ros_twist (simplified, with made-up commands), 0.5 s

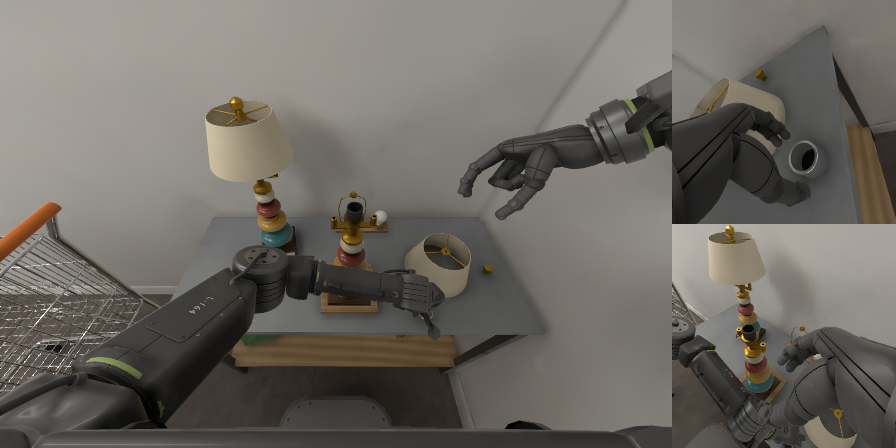R 365 -207 450, -31 48 -82, 93 32 -17, 48, tips 12 8 105, 20 69 105, 5 70 106, -8 33 55, -18 33 50. L 368 -241 55, 0 0 -100, -50 87 0, 52, tips 12 -7 105, 20 -72 106, 5 -72 106, -8 -34 56, -18 -33 50. Base. Head 0 48. Camera 132 -2 657, 67 0 -74, 0 -100 0

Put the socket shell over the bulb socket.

right_twist: {linear: {x: 0.000, y: 0.000, z: 0.000}, angular: {x: 0.00, y: 0.00, z: 0.00}}
right_gripper: {position: 0.048}
right_thumb: {thumb_x: 0.000, thumb_y: 0.000, thumb_z: 0.000}
right_index: {index_x: 0.000, index_y: 0.000, index_z: 0.000}
right_middle: {middle_x: 0.000, middle_y: 0.000, middle_z: 0.000}
right_ring: {ring_x: 0.000, ring_y: 0.000, ring_z: 0.000}
right_little: {little_x: 0.000, little_y: 0.000, little_z: 0.000}
left_twist: {linear: {x: 0.000, y: -0.007, z: -0.042}, angular: {x: 0.00, y: 0.00, z: 0.00}}
left_gripper: {position: 0.052}
left_thumb: {thumb_x: 0.000, thumb_y: 0.000, thumb_z: 0.000}
left_index: {index_x: 0.000, index_y: 0.000, index_z: 0.000}
left_middle: {middle_x: 0.000, middle_y: 0.000, middle_z: 0.000}
left_ring: {ring_x: 0.000, ring_y: 0.000, ring_z: 0.000}
left_little: {little_x: 0.000, little_y: 0.000, little_z: 0.000}
cmd_vel: {linear: {x: 0.000, y: 0.000}, angular: {z: 0.000}}
head: {pan: 0.00, tilt: 0.00}
